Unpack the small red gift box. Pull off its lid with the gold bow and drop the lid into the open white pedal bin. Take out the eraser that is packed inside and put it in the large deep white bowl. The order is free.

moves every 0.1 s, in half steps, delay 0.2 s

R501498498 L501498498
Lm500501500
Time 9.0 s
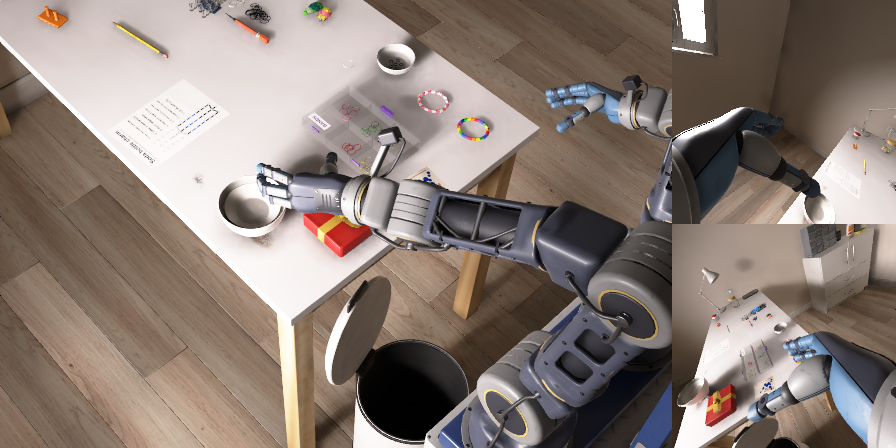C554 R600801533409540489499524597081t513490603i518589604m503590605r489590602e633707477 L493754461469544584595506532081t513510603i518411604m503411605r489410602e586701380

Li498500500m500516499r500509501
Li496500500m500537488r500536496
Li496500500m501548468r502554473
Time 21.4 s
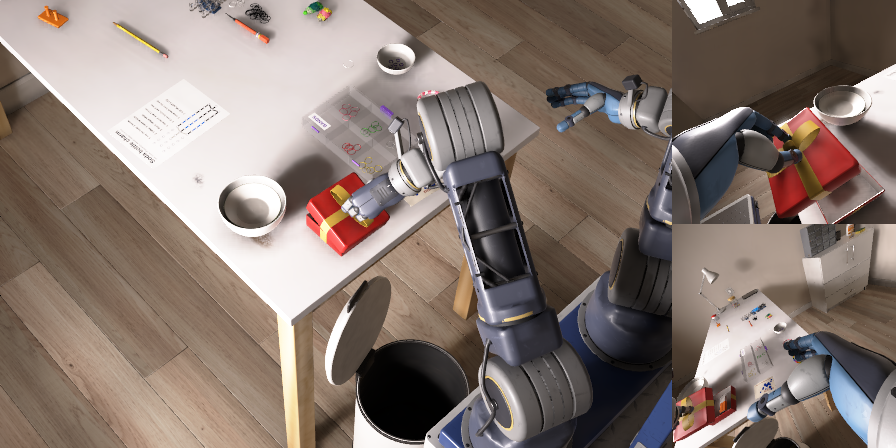C554 R601801533409540489499524597081t513490603i518589604m503590605r489590602e633707477 L514837507465586537573500568003t513472604i514449605m505463553r491465548e546732460

L583516445500510500500
L584534444500510500500
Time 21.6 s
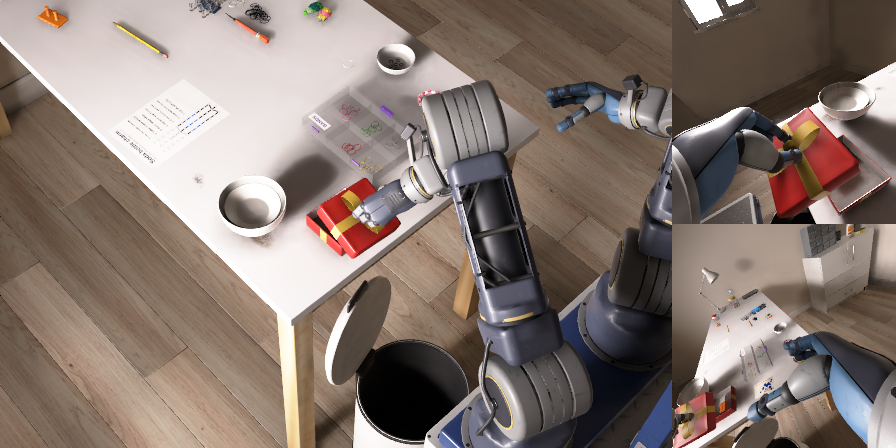C554 R601801533409540489499524597081t513490603i518589604m503590605r489590602e633707477 L520837503465586538574500567004t513472604i514449605m505463553r491465548e548731459

L579550447500510500500
L569568454498510499500
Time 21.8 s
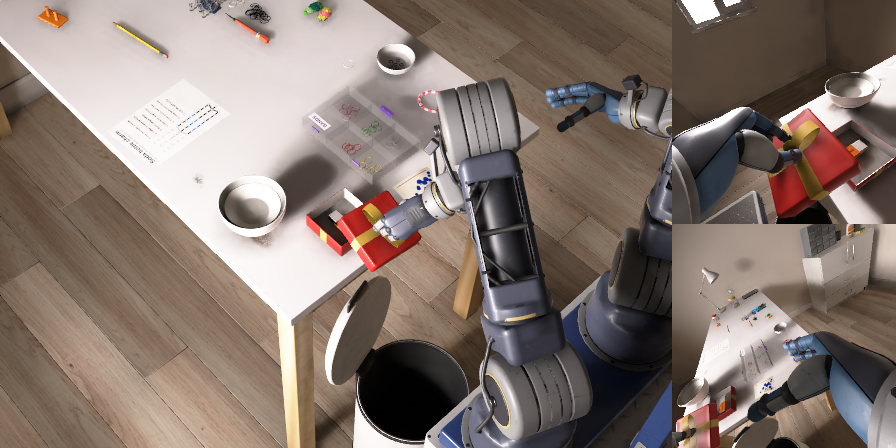C554 R601801533409540489499524597081t513490603i518589604m503590605r489590602e633707477 L530840497467586539577500564004t513472604i514449605m505462552r491464547e552729459

L557582462500510500500
L542594470500510500500
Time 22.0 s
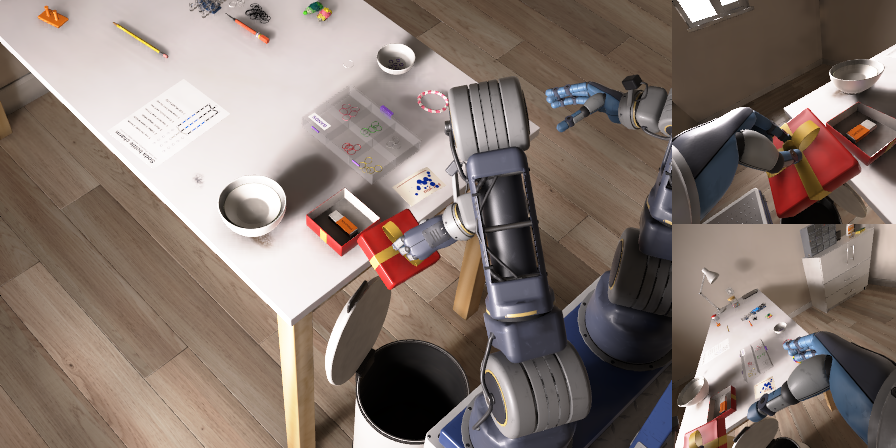C554 R600801533409540489499524597081t513490603i518589604m503590605r489590602e633707477 L538846492469586541580500561004t513472604i514449605m505462552r491464547e556731463

L530600478500510500500e515596559
L520604486500508500500e509604553
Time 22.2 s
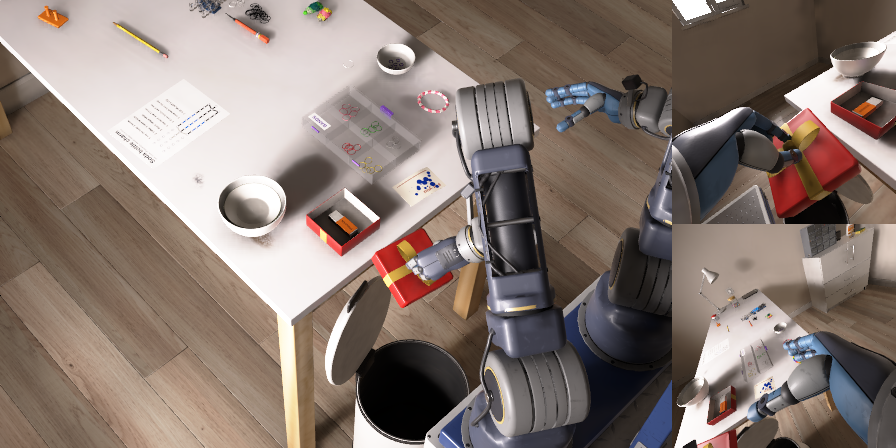C554 R600801533409540489499524597081t513490603i518589604m503590605r489590602e633707477 L544856488470586542582501557004t513472604i514449605m505462552r491464547e559738469

L514606491501508498500
L507606495501508498500
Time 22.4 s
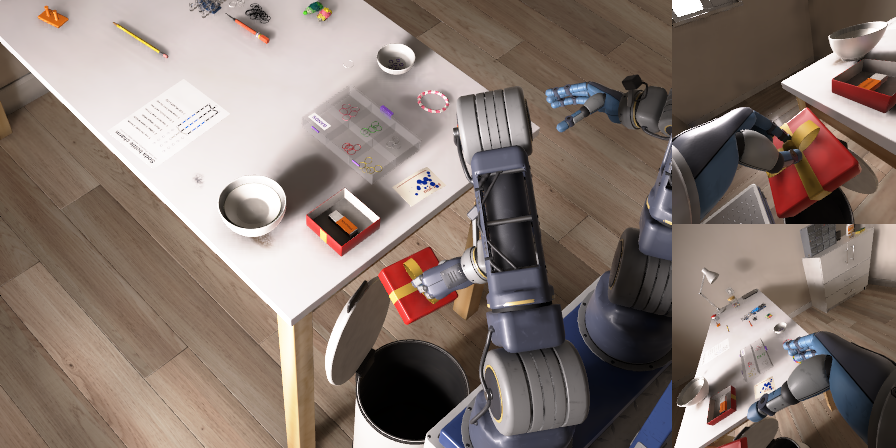C554 R600801533409540489499524597081t513490603i518589604m503590605r489590602e633707477 L547868486472586543584501554004t513472604i514449605m505462552r491464547e561749476

L504608495500508500500
L504608495500508500500
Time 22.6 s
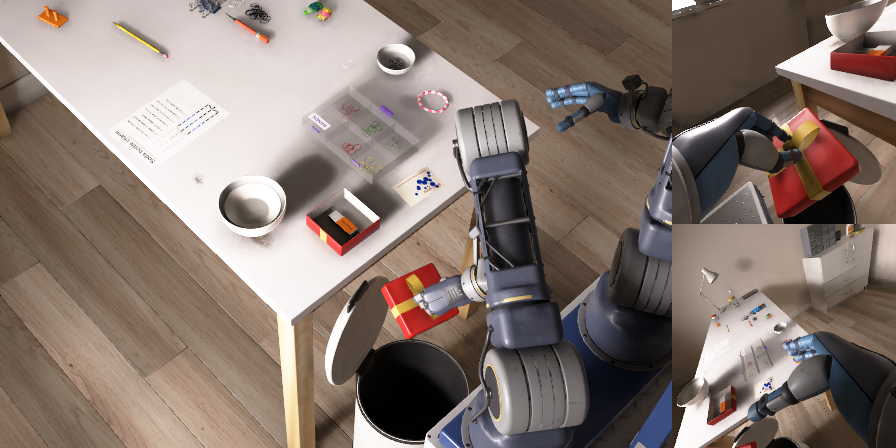C554 R601801533409540489499524597081t513490603i518589604m503590605r489590602e633707477 L548880486473586544585500552004t513472604i514449605m505462552r491464547e563761481

L504606495500508500500
L504606495500508500500
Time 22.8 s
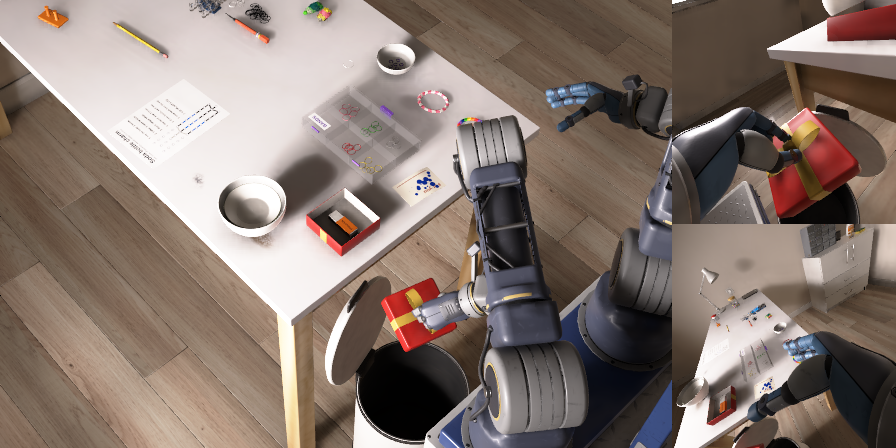C554 R601801533409540489499524597081t513490603i518589604m503590605r489590602e633707477 L548892485474586544587501549004t513472604i514449605m505462552r491464547e564773484

L504608495500508500500
L504606495500508500500
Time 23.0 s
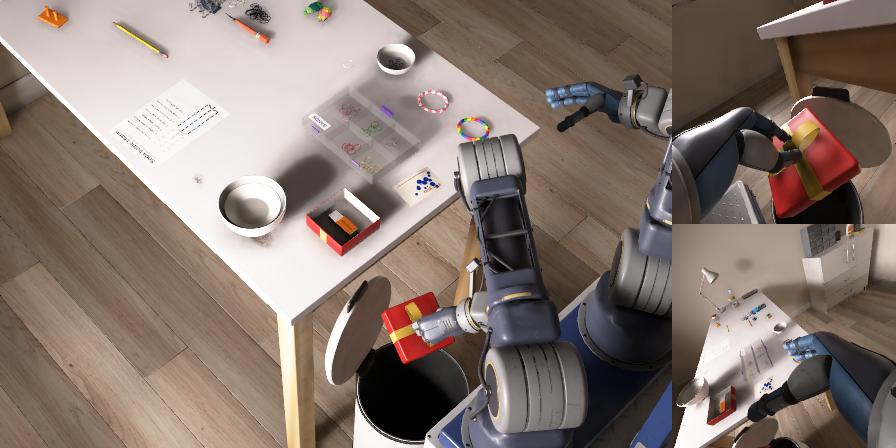C554 R601801533409540489499524597081t513490603i518589604m503590605r489590602e633707477 L549904485475586545588501547004t513472604i514449605m505462552r491464547e566785486

L504602495501508498500
L503586497501508498500
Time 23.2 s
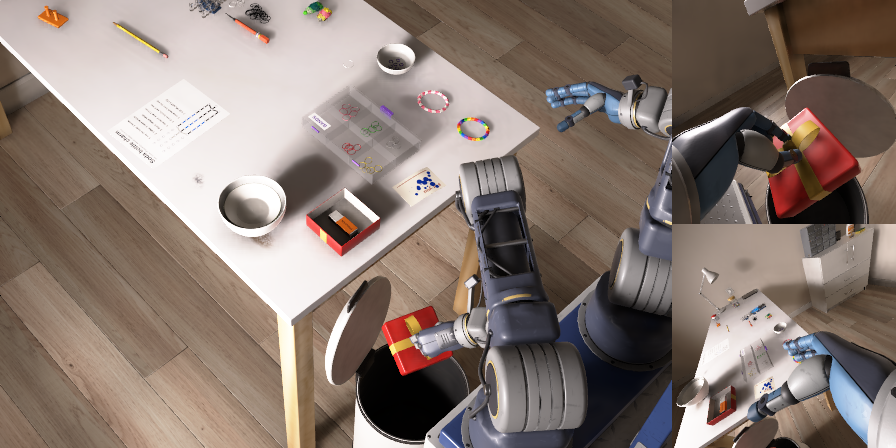C554 R601801533409540489499524597081t513490603i518589604m503590605r489590602e633707477 L549917485477586546590501544004t513472604i514449605m505462552r491464547e568797486

L503564497500506500500
L503534497
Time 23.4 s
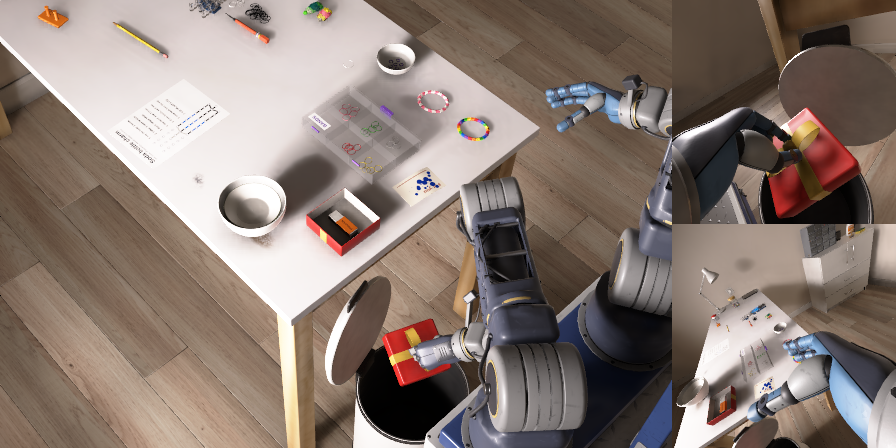C554 R601801533409540489499524597081t513490603i518589604m503590605r489590602e633707477 L550928485478586547591500541004t513472604i514449605m505462552r491464547e570809484

L501508498
hold
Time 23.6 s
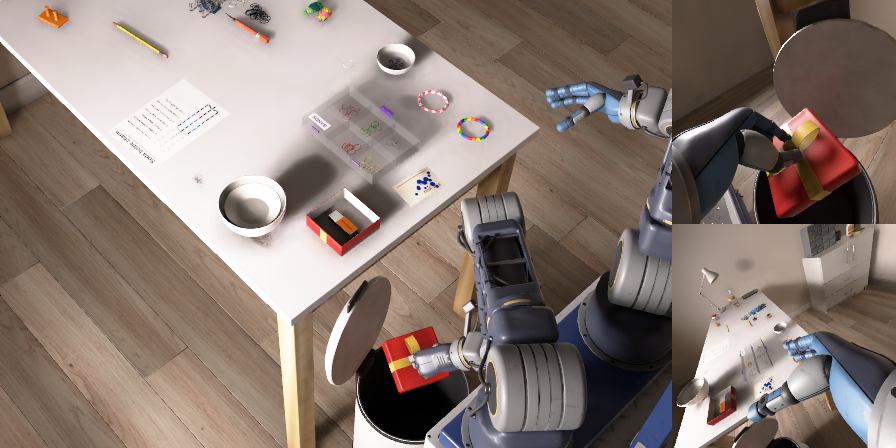C554 R601801533409540489499524597081t513490603i518589604m503590605r489590602e633707477 L550934484479586547592501540004t513472604i514449605m505462552r491464547e571816482

Lt503484494
Lt502488496i501512496
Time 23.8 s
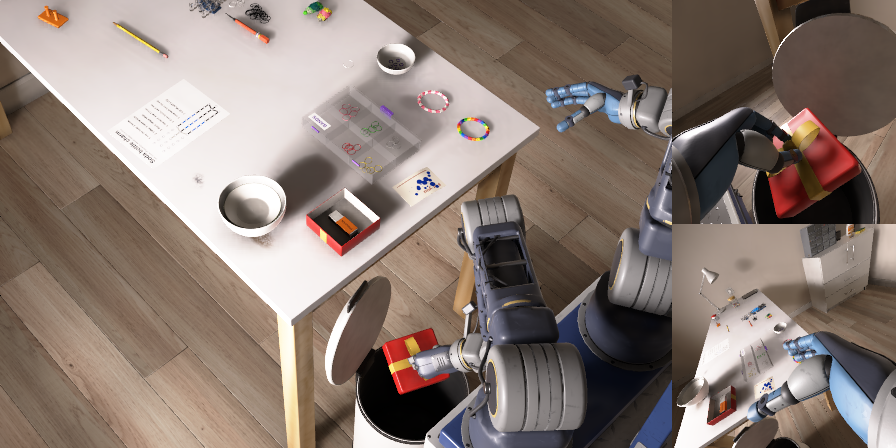C554 R601801533409540489499524597081t513490603i518589604m503590605r489590602e633707477 L550934485479586547592501540004t513472604i514449605m505462552r491464547e571817482

Lt500496499i500504499
L500496500t499501500i500499500
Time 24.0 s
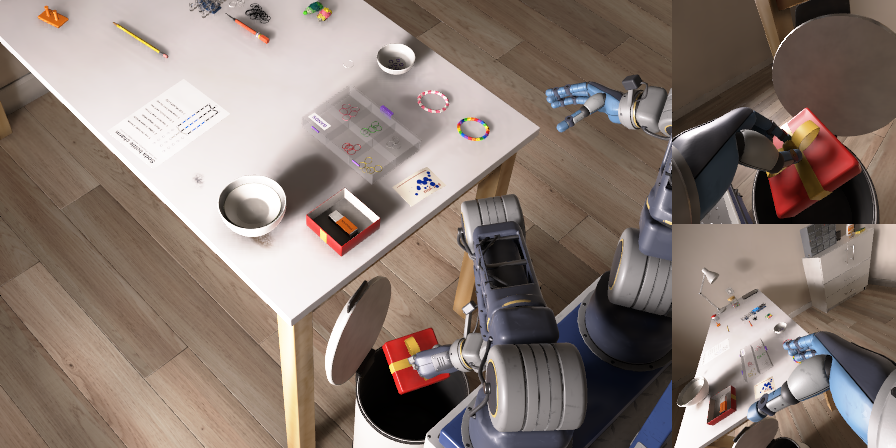C554 R601801533409540489499524597081t513490603i518589604m503590605r489590602e633707477 L550934485479586547592500540004t513472604i514449605m505462552r491464547e571817482

L500494500t500503500i501497500
L501488498t500505500i501495500
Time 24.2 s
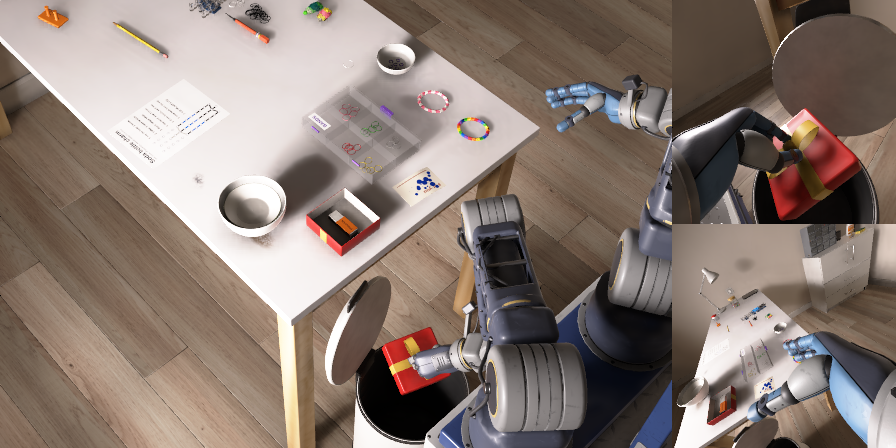C554 R601801533409540489499524597081t513490603i518589604m503590605r489590602e633707477 L550934485479586547592500540005t513472604i513448606m505462552r491464547e571817482

L498468499500498500500t500517499i500483499m500501504r500501504
L497444500500496500500t500516500m500500505e485446514
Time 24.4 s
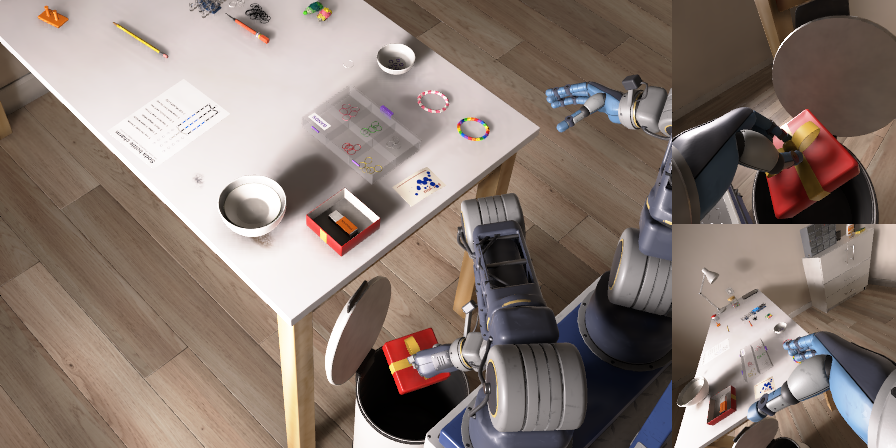C554 R601801533409540489499524597081t513490603i518589604m503590605r489590602e633707477 L550934485479586547592500540007t513474605i514446606m505462552r491464547e571817482

L497418500500494500500i499489500m500500505r500501504e481426515
L497400500499494502500m500500505r500501504
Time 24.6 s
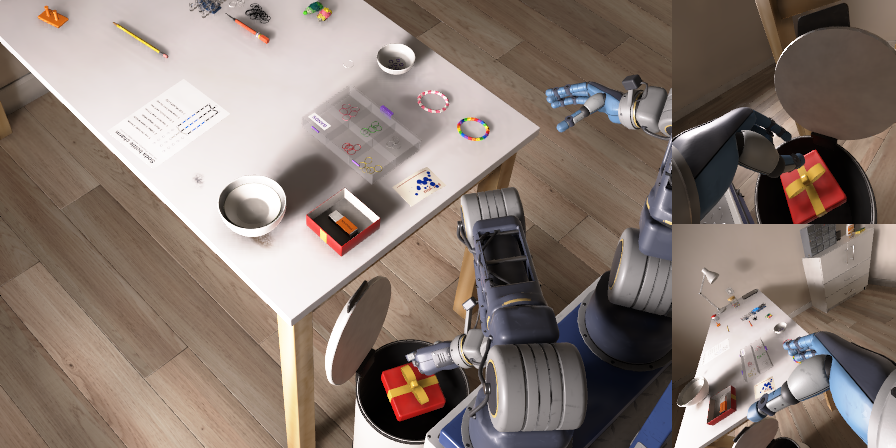C554 R601801533409540489499524597081t513490603i518589604m503590605r489590602e633707477 L550929485479586547591500541019t513482604i514438606m505463554r491465549e570814483

L496392502499494502500m500500504r500501504
L496390502497492500500m500501504
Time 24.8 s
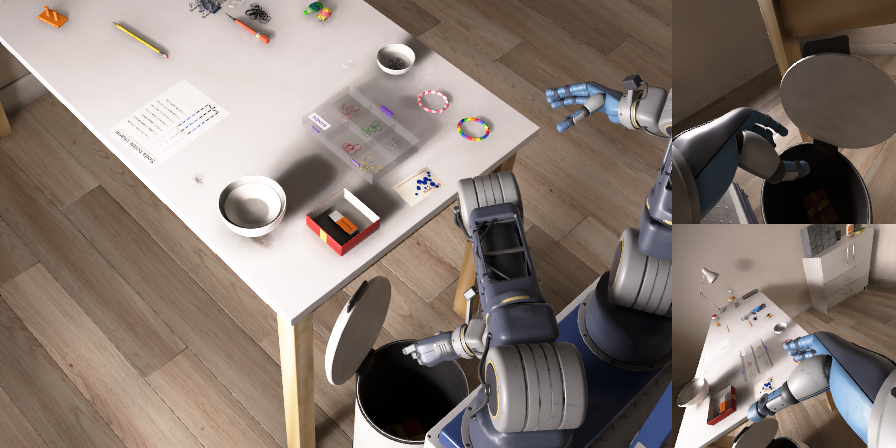C554 R601801533409540489499524597081t513490603i518589604m503590605r489590602e633707477 L549919485478586546590500543030t513490604i513431605m505463557r491465551e568806485

L496390502497492500500
L497392500499492502500r500500501
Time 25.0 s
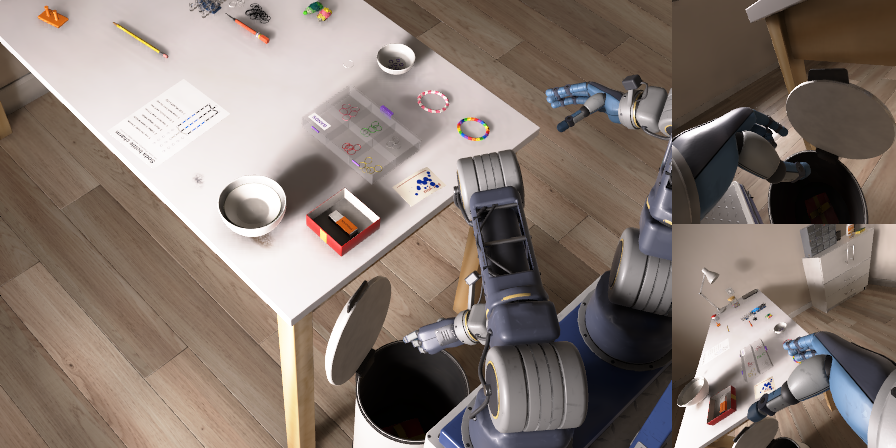C554 R601801533409540489499524597081t513490603i518589604m503590605r489590602e633707477 L549907485477586545589501545031t513491604i513431606m505463560r491466554e567794486

L497392500499492502500
L496392502499492502500
